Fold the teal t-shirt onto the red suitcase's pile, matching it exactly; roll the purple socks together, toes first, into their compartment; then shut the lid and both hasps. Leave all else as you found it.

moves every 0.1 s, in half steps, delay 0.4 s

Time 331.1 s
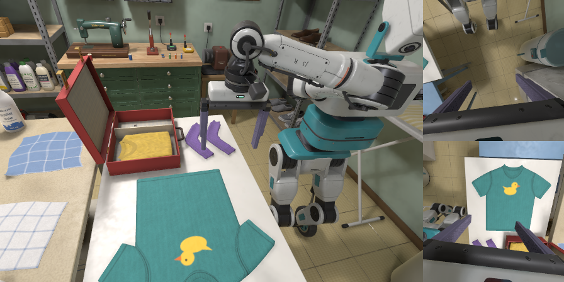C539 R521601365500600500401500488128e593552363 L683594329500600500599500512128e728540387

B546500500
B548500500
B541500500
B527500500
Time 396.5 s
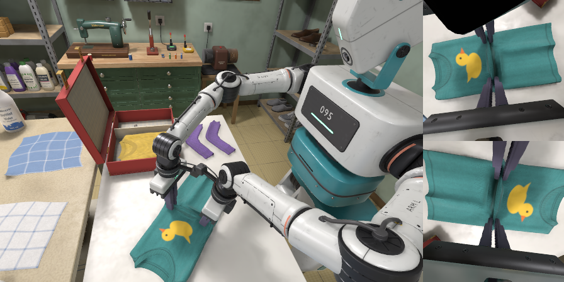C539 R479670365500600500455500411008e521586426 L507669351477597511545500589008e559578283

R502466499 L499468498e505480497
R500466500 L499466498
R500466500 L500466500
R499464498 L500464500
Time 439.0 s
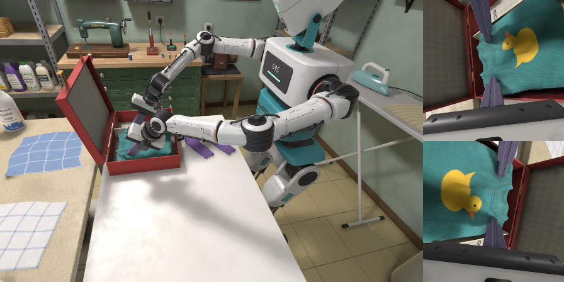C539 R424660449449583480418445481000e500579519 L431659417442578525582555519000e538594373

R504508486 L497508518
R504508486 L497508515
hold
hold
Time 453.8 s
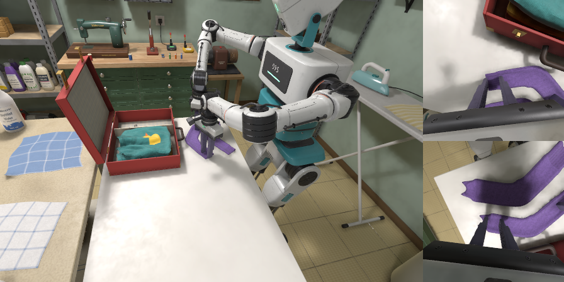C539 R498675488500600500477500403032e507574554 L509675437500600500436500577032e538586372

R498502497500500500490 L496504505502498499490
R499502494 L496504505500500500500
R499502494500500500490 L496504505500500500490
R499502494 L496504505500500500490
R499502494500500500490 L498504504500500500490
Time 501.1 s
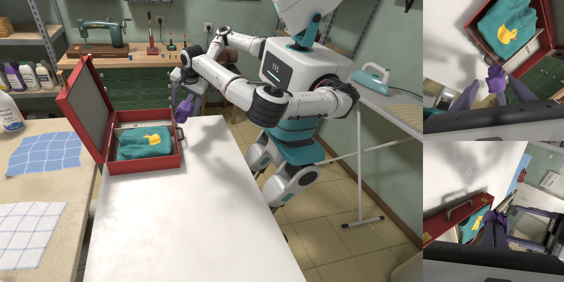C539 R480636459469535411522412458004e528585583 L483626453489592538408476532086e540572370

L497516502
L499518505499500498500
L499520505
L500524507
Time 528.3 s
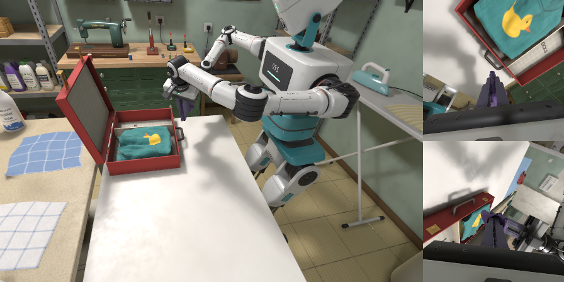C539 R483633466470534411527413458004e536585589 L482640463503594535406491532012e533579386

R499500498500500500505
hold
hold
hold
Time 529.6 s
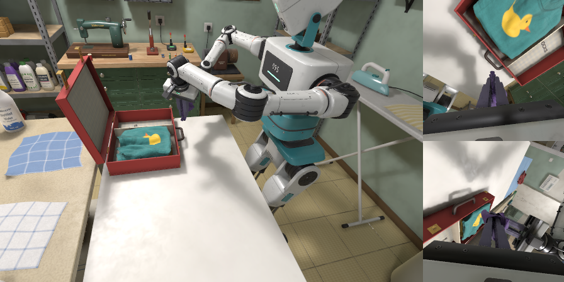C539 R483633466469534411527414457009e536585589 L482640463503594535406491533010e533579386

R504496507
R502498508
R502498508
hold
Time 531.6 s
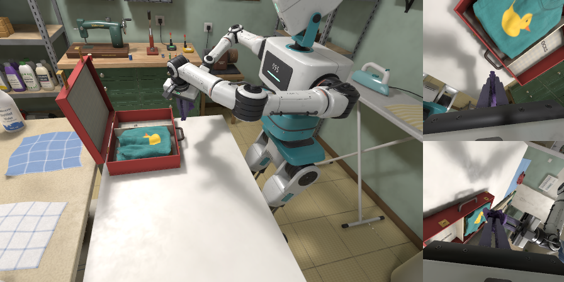C539 R486629475469534411527414457009e546584594 L482640463503594535406491533010e533579386

hold
hold
hold
hold
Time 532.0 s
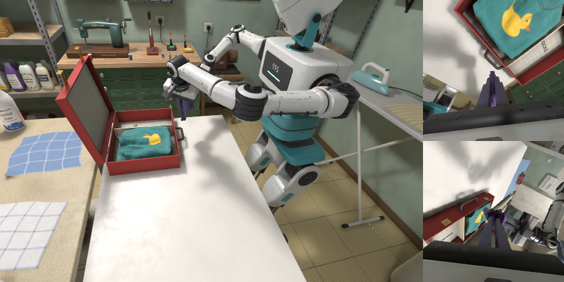C539 R487629477469534411527413458009e549584596 L482640463503594535406491533010e533579386

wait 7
R498502497
R499502494500500500495
R500502496500500500491
hold
hold
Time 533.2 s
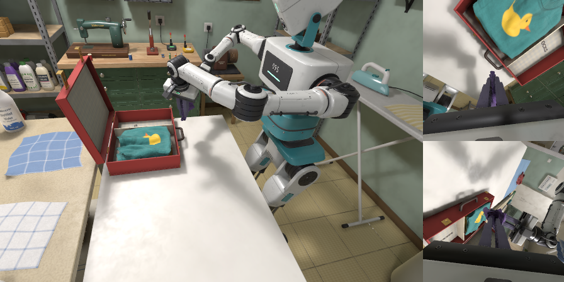C539 R487629477469534411527413458009e550584596 L482640463503594535406491533010e533579386

hold
R498502497
R496502493
R497502490
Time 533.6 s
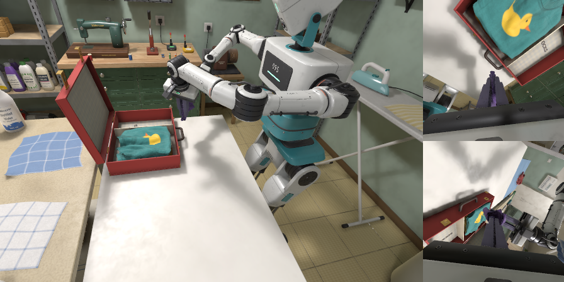C539 R487629477469534411527413458003e549584595 L482640463503594535406491533010e533579386

R498504492
R498504492
R497502490
R497504490
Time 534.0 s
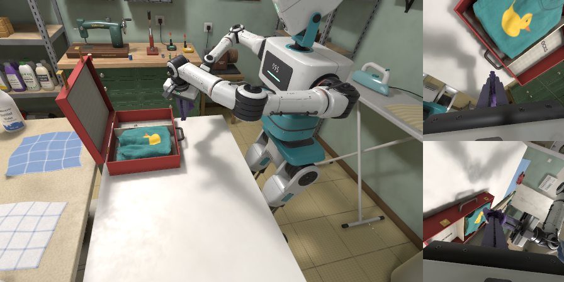C539 R486629476469534411527413458003e548584595 L482640463503594535406491533010e533579387

R498504492
R496502493
R495502491
R497504490
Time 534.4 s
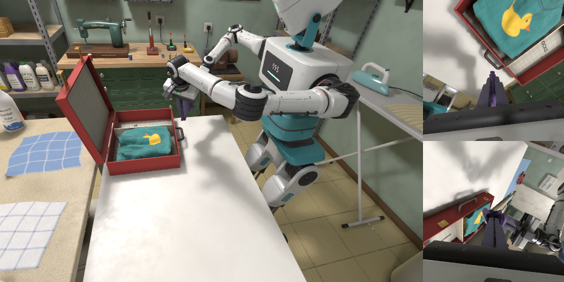C539 R486630474469534411527413458003e545584594 L482640463503594535406491533010e533579387

R498504492
R498504492
R498504492
R497502495
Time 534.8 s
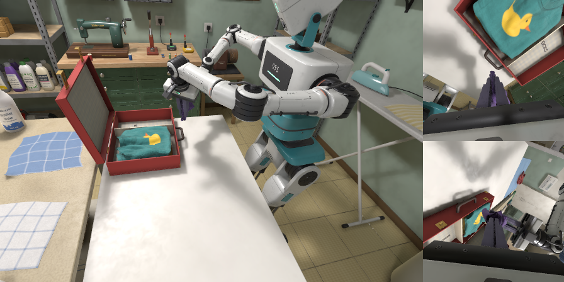C539 R485631472469534411527413458003e543584593 L482640463503594535406491533010e533579386

hold
hold
hold
hold
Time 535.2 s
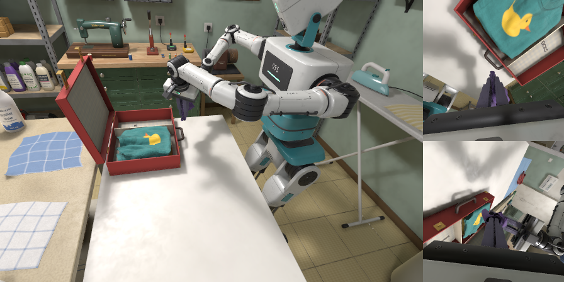C539 R484631470469534411527413458003e541584592 L482640463503594535406491533010e533579386

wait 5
R503502498
R505502497
R505504497
R505504497
R505502497
R505502497500500500510
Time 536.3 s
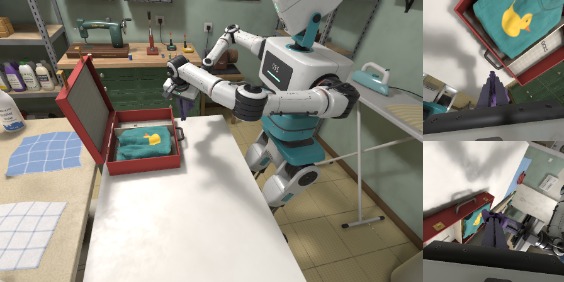C539 R485632470469534411527413458003e541584592 L482640463503594535406491533010e533579386

R503502498500500500507
hold
hold
R502500499
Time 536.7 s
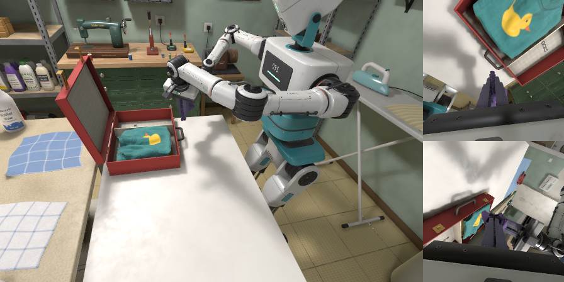C539 R486632469469534411527413458003e540584592 L482640463503594535406491533010e533579386

hold
R501500502
R501498506
R503496510
R504496511
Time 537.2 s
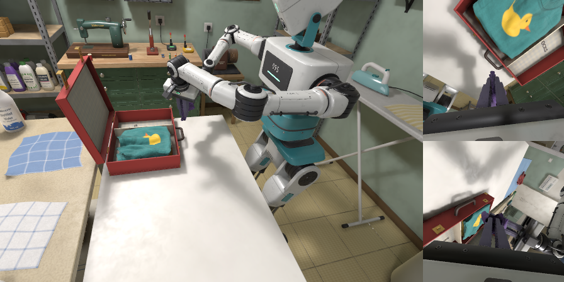C539 R486632469469534411527413458009e540584592 L482640463503594535406491533010e533579386

R504496511
R504496511
R504496511
R502496512
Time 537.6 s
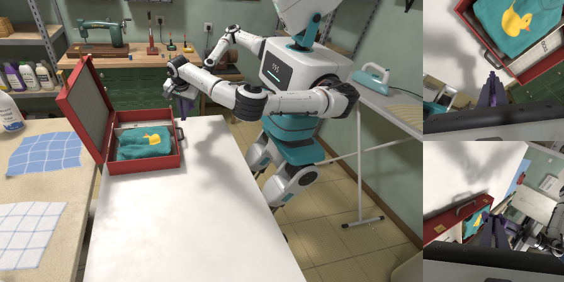C539 R487632470469534411527413458009e542584592 L482640463503594535406491533010e533579386

R502494512
R504496511
R504496511
R504496511
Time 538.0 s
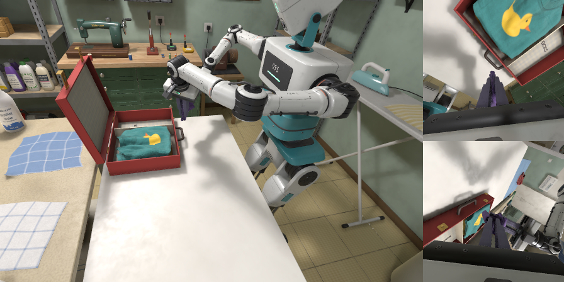C539 R488631473469534411527413458009e545584594 L482640463503594535406491533010e533579387

R504496511
R503494510
R503494510
hold
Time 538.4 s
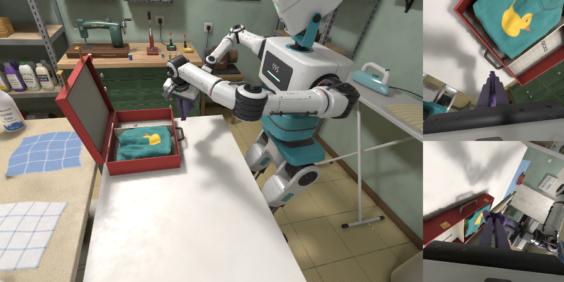C539 R488630476469534411527413458009e548584595 L482640463503594535406491533010e533579386

hold
hold
R500500500
hold
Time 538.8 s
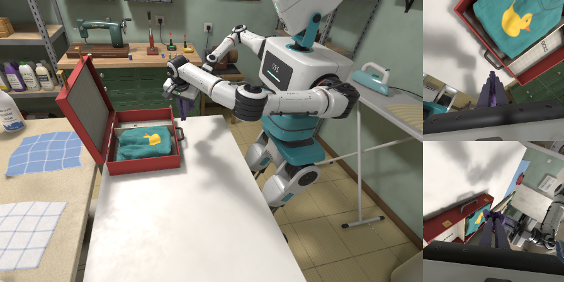C539 R489629478469534411527413458009e552585597 L482640463503594535406491533010e533579386

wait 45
L489498501500502504500
R500500500501498502500 L480498502499506510500
R500500500505494513500 L476498502498508513500
R500500500511488531500 L474498503498508513500
R500500500519478558500 L473498506498508513500
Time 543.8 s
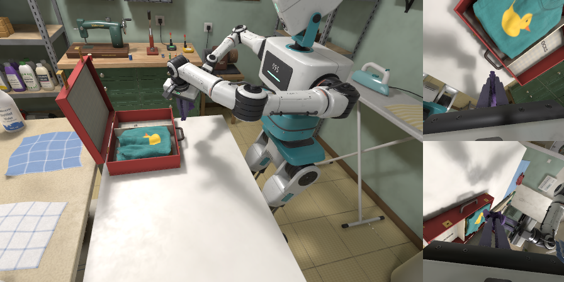C539 R489629478469534411527413458009e552585597 L481640463503594535406491533010e533579386

R500500500529470583500 L474498508498508513500
R500500500532466592500 L474500508498508513500
R500500500533464594500 L473500509498506513500
R500500500534464596500 L473500509496506514500
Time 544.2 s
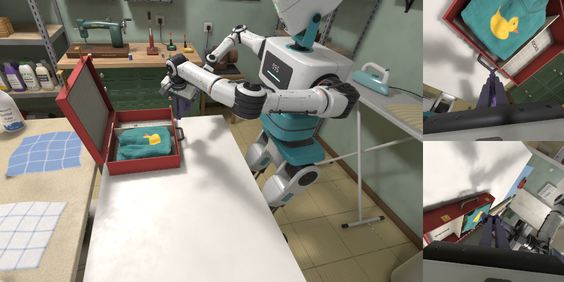C539 R489629478470534411544422455009e552585597 L476639464497594534409483539010e532578388

R500500500534464596500 L471500510496508514500
R500500500534462596500 L470500512499506514500
R500500500533462594500 L468500516502504515500
R500500500533464594500 L464502518500504516500
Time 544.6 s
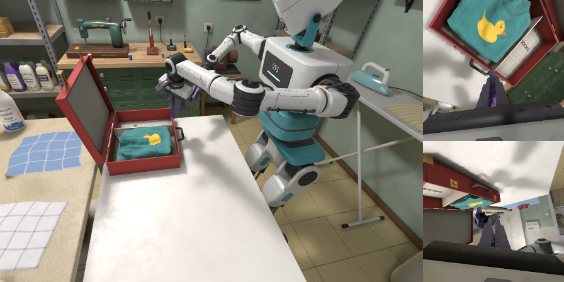C539 R489629478469534411590482461009e552585597 L470639465490594532414476544010e532578391

R500500500534464596500 L462506522500504516500
R500500500534464596500 L460506527500504516500
R500500500533464594500 L459508528500504516500
R500500500533464594500 L459510528501504518500
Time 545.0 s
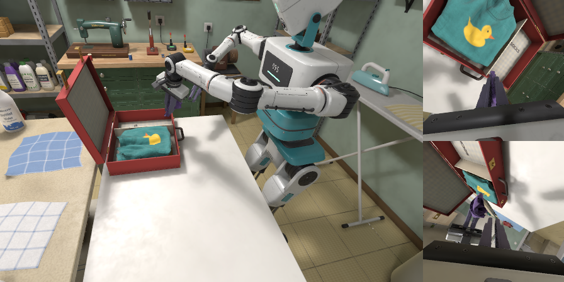C539 R489629478469534411584554492009e552585597 L463639468481593532419467548010e531578395

R501500502534464596500 L459510528501504518500
R500500500534464596500 L460510527502504515500
R500500500533464594500 L465512527502504515500
R500502500533464594500 L470512524501504518500
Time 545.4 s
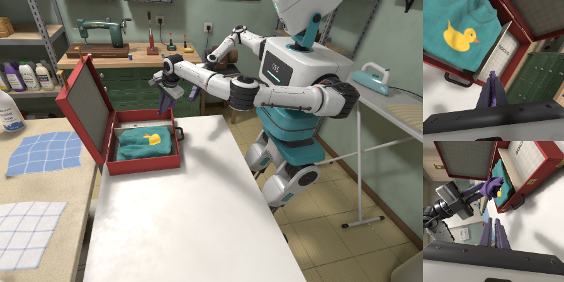C539 R489629478469534411525593527009e552585597 L455641474471590532425458551010e530579401

R500500500534464596500 L472512520501504518500
R500500500534464596500 L479514516500504516500
R500500500532466588500 L486514512500502516500
R500500500520478555500 L492508507501502511500
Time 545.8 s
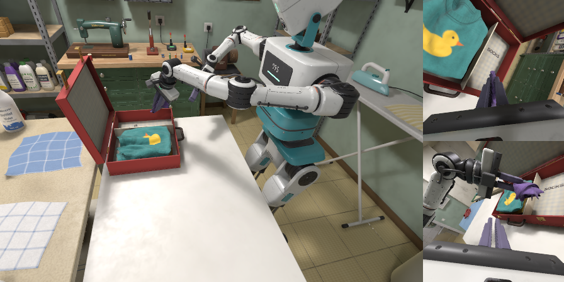C539 R489629478469533411451574545009e552585597 L446643480462586534432449553010e530582408

R500500500
hold
hold
hold
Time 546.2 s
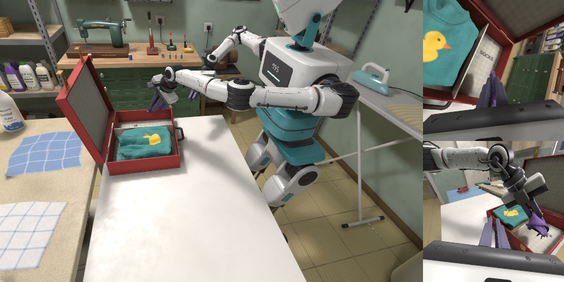C539 R489629478469534411408515537009e552586597 L443646483453581535440442554010e530585410

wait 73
R500500500514486540500 L500510500
R500500500528470581500 L500518500
R500500500533464594500 L501520502
R498500501533464594500 L499518503
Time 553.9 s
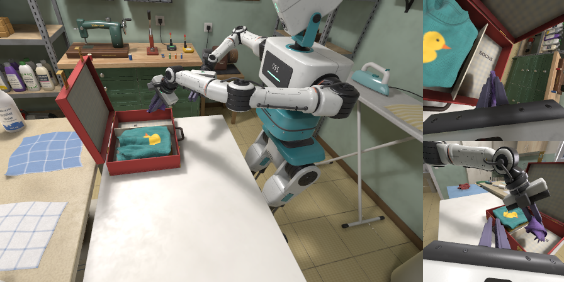C539 R489629478469534411408512536009e552586597 L442646483453581536440441554010e530585409

R500502500533464594500 L498518501499502503500
R500500500533464594500 L500518500
R500500500533464594500 L500518500
R501500502533466590504 L500516500
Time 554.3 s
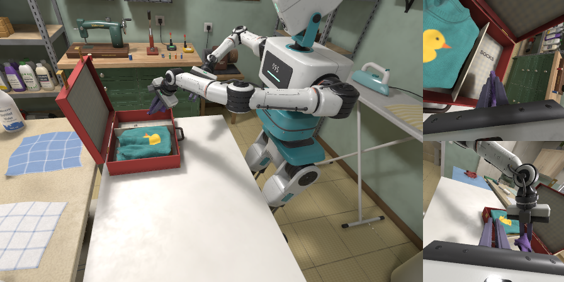C539 R489629478469534411409463517009e552586597 L442649483453581536440441554010e530587409

R492494509529478566500 L498516501
R485490518524492542508 L498516501
R481488523522498531500 L499516503501502502500
R479488524521500529504 L501516502
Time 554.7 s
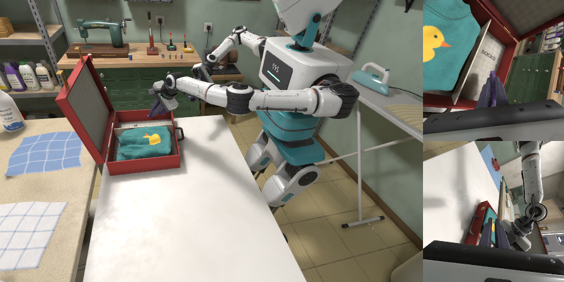C539 R489629478470534411456412482009e552586597 L442653483452580536441441555010e530589410

R479488524521500529500 L500516500
R477486525523498528503 L498514501
R477486525523498528500 L499514503
R476486523521500529504 L501514502
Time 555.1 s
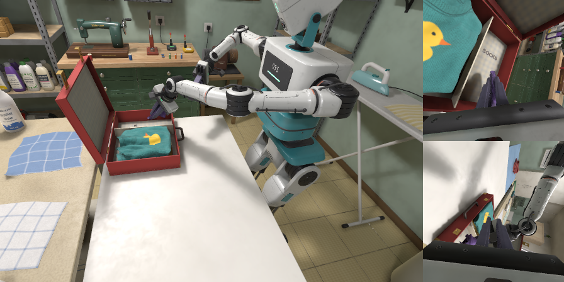C539 R486627481465539415495408461017e554585597 L442657484452580536442440555010e530591411

R479486524521500529500 L501514502501502502500
R479486524523498528504 L499512503
R479486524523498528500 L498512501
R479484524521498529504 L499512503
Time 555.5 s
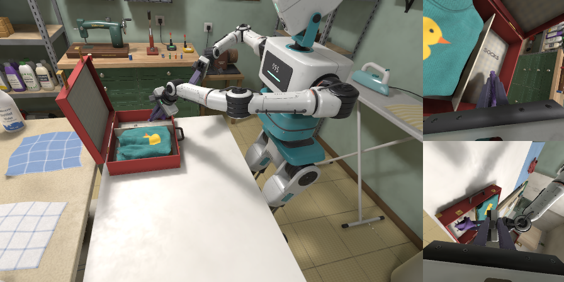C539 R482624486456544421515417446024e557583598 L442660484452580536442440555010e531593411

R479484524521498529500 L501514502
R479484524521500529503 L501512502
R478484522521500529500 L501510502
R478484522523498528504 L499510503
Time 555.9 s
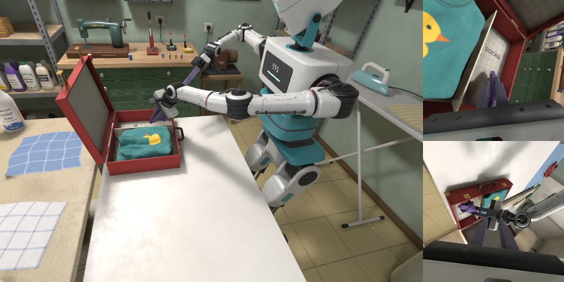C539 R477621491447546428532433433032e559582599 L442663484452579537443440555010e531595412

R479484524523498528500 L499512503
R479484524521500529504e509504504 L501512502
R479484524520500528500e508504502 L502510503
R479482524520498528503e506500503 L500508504
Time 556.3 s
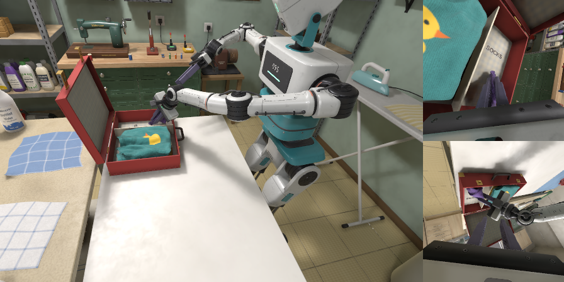C539 R472618496438544435546454424039e560581599 L442666485452579537443440555010e531597413

R479482524521498529500e508498502 L500508504
R482484522520498528500e505502501 L502510503
R491490512513500515500
hold
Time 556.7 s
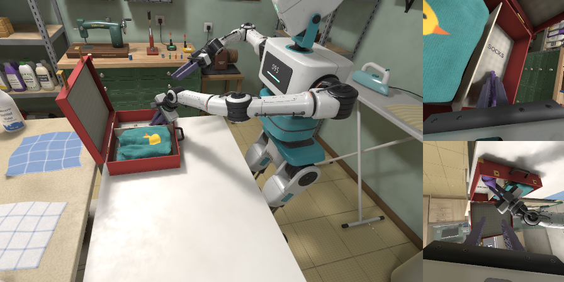C539 R467614501429540442554478419047e562582599 L442668485452580537443440555010e532599414

R500500500
hold
hold
hold
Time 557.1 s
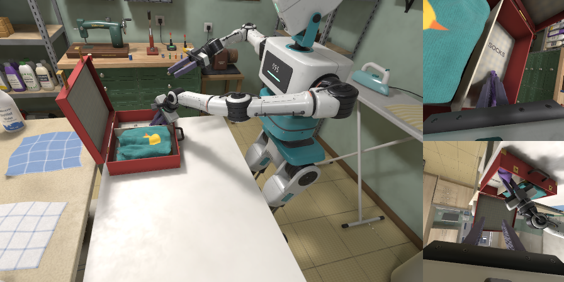C539 R464611506423534446557499418050e564582600 L443670486452579537443439555010e532599415

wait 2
L498498501500500500505
L497498502500500500511
hold
L499500503500500500516
hold
L500500500
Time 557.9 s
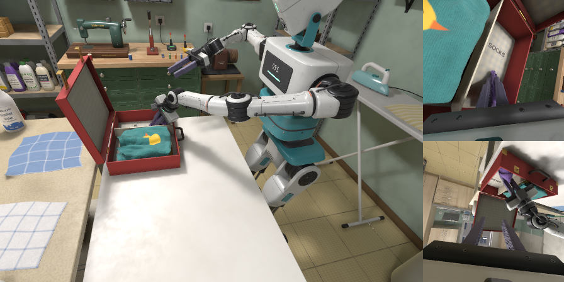C539 R464611506423534446557500418050e564582600 L442670486452580537443440555010e532599415

hold
hold
hold
hold
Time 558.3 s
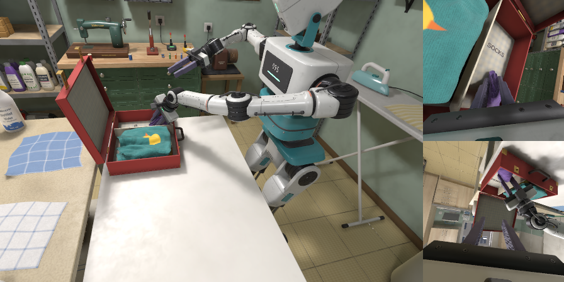C539 R464611506423534446557499418050e564582600 L442670486452580537442440555026e532599416

L500496500500500500504
L500494500500500500508
L502492499
L502492499500500500512
L502492499
L502492499500500500504
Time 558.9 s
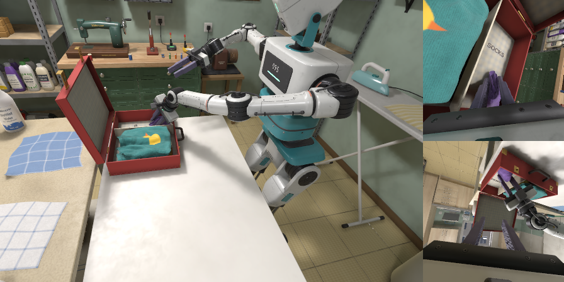C539 R464611506423534446557499418050e564582600 L442669486452580537443440555026e532599416

L503492498
L503492498
L503492498
L503492498
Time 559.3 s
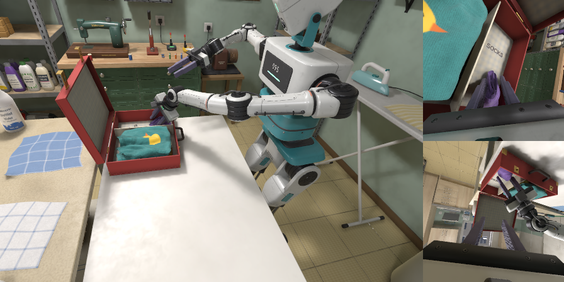C539 R464611506423534446557499418050e564582600 L442668486452580537443440555042e532598415

L504490495
L506490494
L507490496
L507492496500500500503
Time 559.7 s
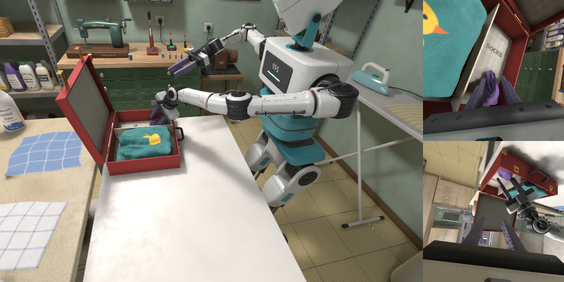C539 R464611506423534446557499418050e564582600 L443666486452580537443440555042e531597413

L508490493
L508488493
L508488493
L508490493
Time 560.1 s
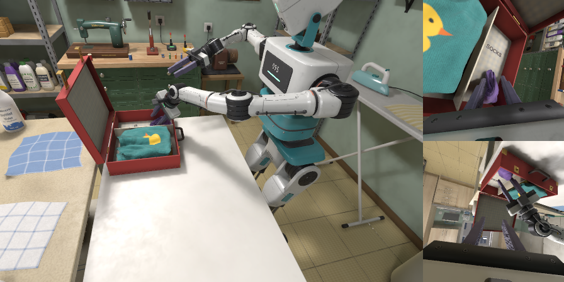C539 R464611506423534446557499418050e564582600 L444663485452579537443440555042e531595410

L508488493
L509486492
L509486492
L510486494500500500503
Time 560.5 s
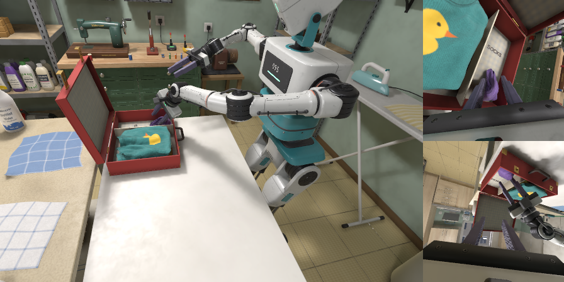C539 R464611506423534446557499418050e564582600 L446661483452579537443439555045e530593406

L509484492
L509482492
L509480492
L509480492
